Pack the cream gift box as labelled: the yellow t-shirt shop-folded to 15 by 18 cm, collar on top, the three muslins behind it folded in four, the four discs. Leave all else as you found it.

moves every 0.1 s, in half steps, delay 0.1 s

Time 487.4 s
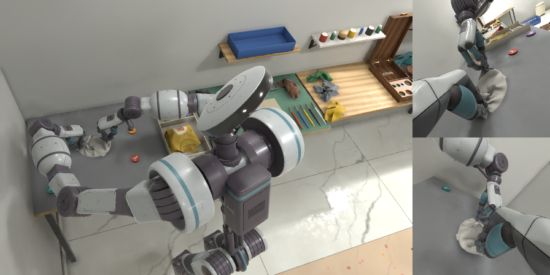C552 R414868529491600499400491497000t520550653i531559654m505562655e556801539 L377874522506600506426508434000t521449654i531440654m504438655e408814409

L498474496500490500500e490498475
L496476494500490500500
L495476490500490498500
L493474489500490498500
L495480490500492500500
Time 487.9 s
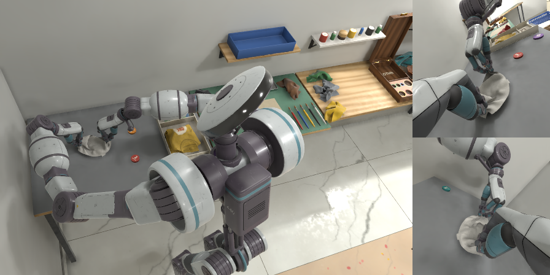C552 R414868528491600499400491497000t520550653i531559654m505562655e556802539 L376867520506600506432509427000t521449654i531440654m504438655e406813403

L495488492500494500500
L498494496500496500500
hold
L500500500
hold
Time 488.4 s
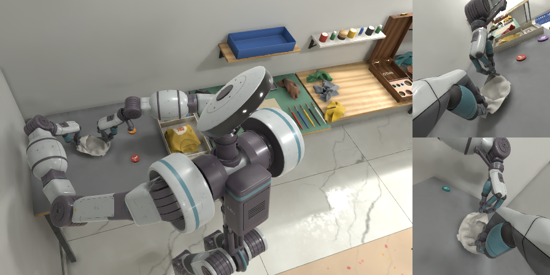C552 R414868528491600499400491497000t520550653i531559654m505562655e556802539 L375865519506600506435508424000t521449654i531440654m504438655e405813401

hold
Le508508505
Le521520514
L502502502e533532520
Le536534525
Le538534527
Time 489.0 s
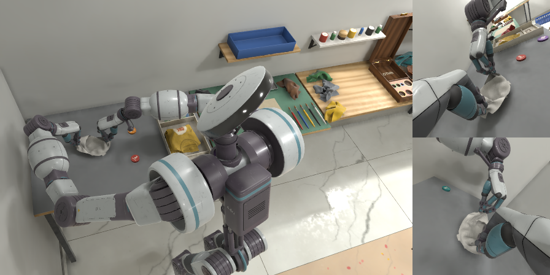C552 R414869528491600499400491497000t520550653i531559654m505562655e556802539 L376865519506600506435509424000t521449654i531440654m504438655e410819404

Le538530531
Le530522524
hold
hold
hold
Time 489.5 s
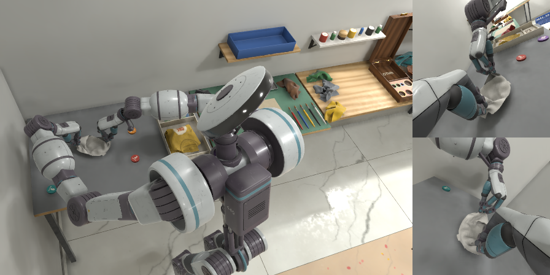C552 R414868528491600499400491497000t520550653i531559654m505562655e556802539 L376865519506600506435509424000t521449654i531440654m504438655e416823409

hold
hold
R502488498500504500500 L500488494500494500500
R504472496500510500500 L499476488500488500500
R507452492500516500500e512492507 L499460480500480500500
R511442487500522500500e512492507 L500452474500476500500
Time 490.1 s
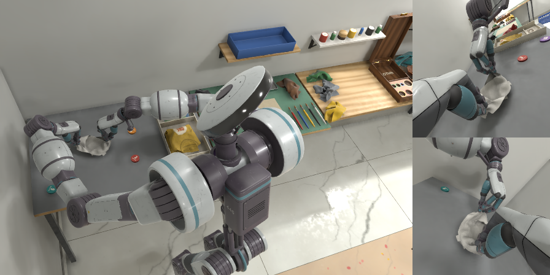C552 R414865528491600500400491502000t520550653i531559654m505562655e558801540 L375862517505600507439508421000t521449654i531440654m504438655e416824405

R511438483500524500500 L500446470500472500500
R511440481500524500500 L500446468500472500500
R512442479500520498500 L500446468500474500500
R512442479500518498500 L500446468500476500500
R514442475500516498500m502488494 L502446466500476500500
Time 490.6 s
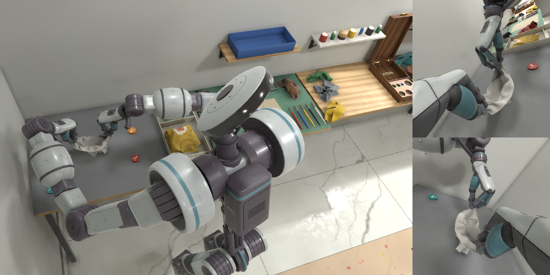C552 R417848523492600501403491522000t520550653i531559654m505562655e560801540 L375847509503600508461508408000t521449654i531440654m504438655e417827393

R514444471500516500500 L503446464500476500500e507512462
R514444469500518500500e494492504 L505446462500476500500
R516446467500518498500e490490503 L507446462500476500500
R516446467500516498500e486490501 L505446460500476500500
R515450463500516498500e484494499 L505450458500476500500
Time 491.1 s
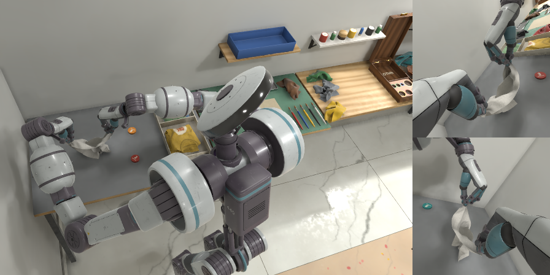C552 R421835517492600502407491535000t520550653i531559654m505562655e559799541 L376834501501600509479509403000t521449654i531440654m504438655e418830383

R515450463500518500500e480494499 L507452458500476500500
R515450463500518500500 L509452461500474500500
R517452463500518498500 L511452459500474500500
R517454461500518498500 L511452457498474500500
R517454459500518498500 L513454455498476500500
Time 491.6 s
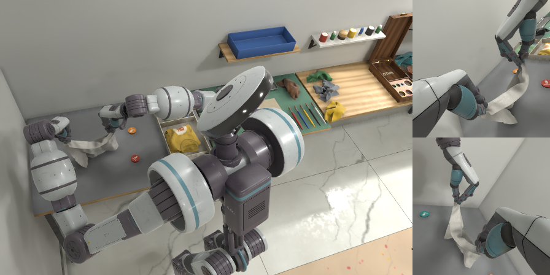C552 R425823508492600504413491549000t520550653i531559654m505562655e553798540 L378822490499600509502509400000t521449654i531440654m504438655e419831375

R517456457500516498500 L513456455500476500500
R519456457500516498500 L513458453500474500500e510506477
R517458455500518498500 L515458453500474498500e509506481
R515466463500516498500 L513466461498480498500e507504486
R510476473502510498500 L510478471498486500500e503500488
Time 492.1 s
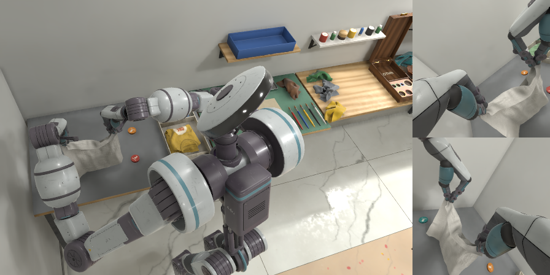C552 R430811496493600505423492563000t520551653i531560654m505562655e545798537 L382810477498600509525509404000t521449654i531439654m504438655e421832369

R505488486 L505488486498492500500
R502496494500502498500 L502496496
hold
hold
hold
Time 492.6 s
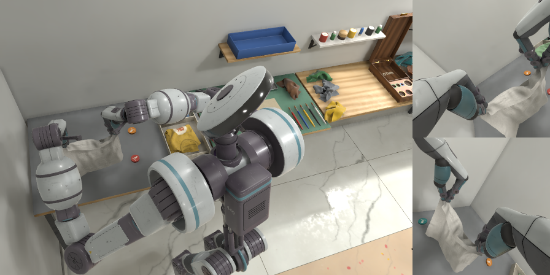C552 R431809494494600505424492565000t520551653i531560654m505562655e543797537 L383809475498600508528508404000t521449654i531439654m504438655e421831368

hold
hold
hold
hold
hold
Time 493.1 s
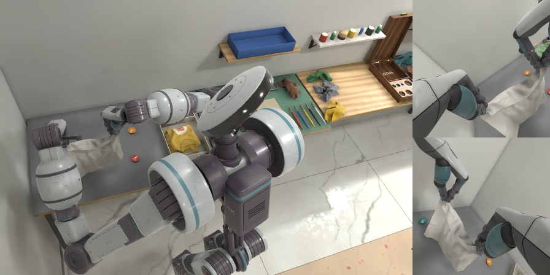C552 R431809494494600505424492565000t520551653i531560654m505562655e543797537 L383809475498600508528508404000t521449654i531439654m504438655e421831368

hold
hold
hold
hold
hold
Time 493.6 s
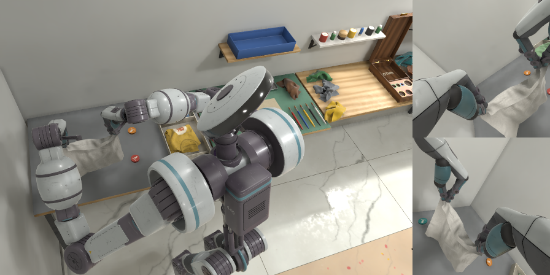C552 R431809494494600505424492565000t520551653i531559654m505563656e543797537 L383809475498600508528508404000t521449654i531439654m504438655e421831368

hold
hold
hold
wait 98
R500514502 L500512500
R500530504 L498524500
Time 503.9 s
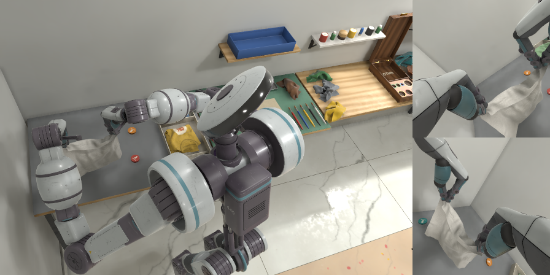C552 R431810495494600505424492565000t520551653i531559654m505563656e543797537 L383809475497600508528508404000t521449654i531439654m504438655e422832368

R499546508e520516499 L494540506
R497550516e524514502 L491544513
R492550531e526512504 L486546529
R487546545e528512504 L481544543
R482542557e526506506 L476542554
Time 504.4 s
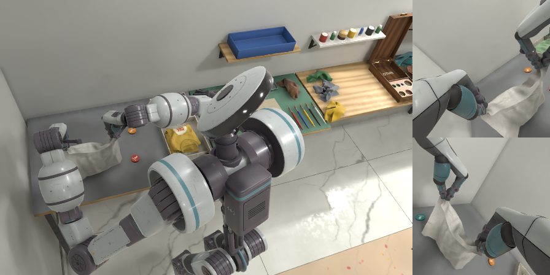C552 R429822500494600505424492565000t520551653i531559654m505563656e548801537 L380820480498600508528508404000t521449654i531439654m504438655e425834369

R478540561e522504506 L476540560
R478540559e520504505 L478542559
R478540555e516504503 L478540555
R480538551 L480540551502500502500
R480540551 L480540551
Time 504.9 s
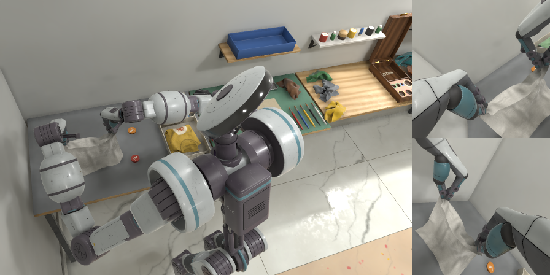C552 R424832514494600505424492565000t520551653i531559654m505563656e552801538 L374830495498600508528508404000t521449654i531439654m504438655e425835379

R480540551 L480542551
R480540553 L478540551
R480540551 L480540551
R480538551e504500502 L480540551
R480538551e502498502 L480538551
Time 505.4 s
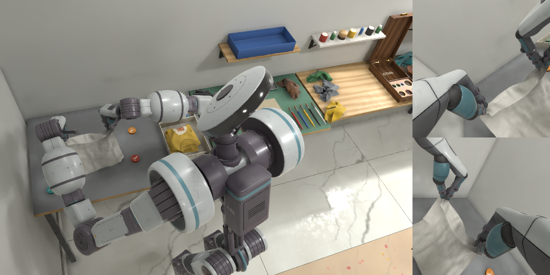C552 R419842527494600505424493565000t519551653i531559654m505563656e553803537 L369840507498600508528508404000t521449654i531439654m504438655e425835388

R480538553 L480538551
R480538551 L480538553
R480538551 L480540551
R478536551 L480538553
R480536551e490498497 L480536551
